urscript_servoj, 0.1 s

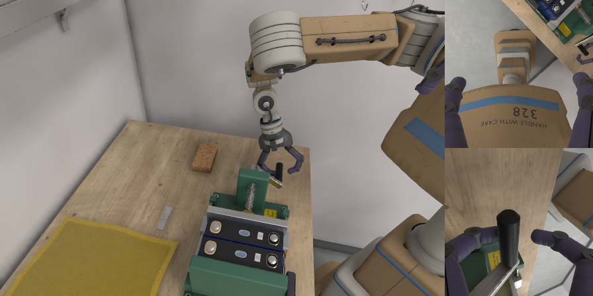R joints 96 13 130 119 66 6 12, 190 -369 969, -11 42 -90, -66 65 38, 31, tips 0 -27 133, 0 21 131. L joints 165 -21 -127 64 -19 90 -53, 279 -58 1412, 0 0 -100, 0 -100 0, 126, tips 0 75 146, 0 -74 147. Torso joints 655. Camera 657 -19 1574, -42 -60 -68, -84 55 3
servoj([1.6809, 0.2215, 2.2744, 2.0754, 1.1546, 0.1096, 0.2021]) # right
rq_move(192) # right
set_thumb([0.000, -0.027, 0.133]) # right
set_index([0.000, 0.021, 0.131]) # right
servoj([2.8775, -0.3739, -2.2187, 1.1089, -0.3359, 1.5776, -0.9321]) # left
rq_move(0) # left
set_thumb([0.000, 0.075, 0.146]) # left
set_index([0.000, -0.074, 0.147]) # left
set_torso([0.655])

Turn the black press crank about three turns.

servoj([1.7681, 0.1715, 2.1938, 2.2664, 1.1730, 0.1160, 0.0802]) # right
rq_move(221) # right
set_thumb([0.000, -0.021, 0.131]) # right
set_index([0.000, 0.021, 0.130]) # right
servoj([2.8785, -0.3728, -2.2170, 1.1114, -0.3367, 1.5753, -0.9318]) # left
